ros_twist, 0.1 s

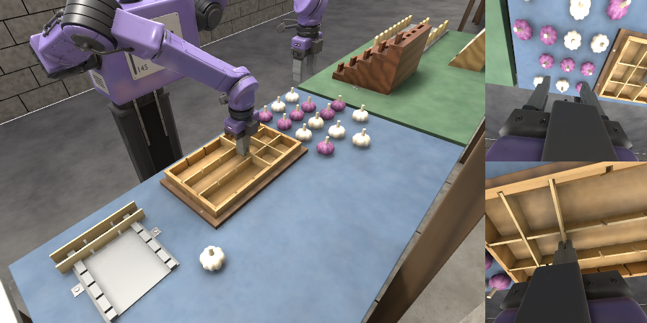R 449 31 43, -1 0 -100, 2 -100 0, 3. L 441 328 172, 0 0 -100, 2 -100 0, 60. Base. Camera 933 -426 582, -55 51 -66, 71 70 -5

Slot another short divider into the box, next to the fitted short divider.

right_twist: {linear: {x: 0.000, y: -0.001, z: -0.023}, angular: {x: 0.00, y: 0.00, z: 0.00}}
right_gripper: {position: 0.000}
left_twist: {linear: {x: 0.000, y: 0.000, z: 0.000}, angular: {x: 0.00, y: 0.00, z: 0.00}}
left_gripper: {position: 0.060}
cmd_vel: {linear: {x: 0.000, y: 0.000}, angular: {z: 0.00}}
